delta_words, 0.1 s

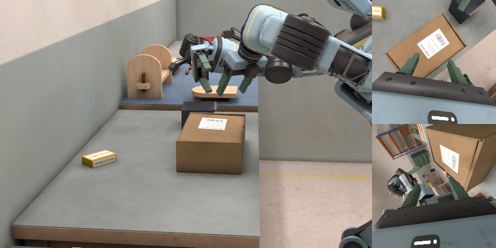R 64 347 1706, 23 34 -91, 5 93 36, 70. L 125 343 1533, -32 85 41, 83 4 56, 71. Base. Camera 548, 0 28 96, 100 1 0

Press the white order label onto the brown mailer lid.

done
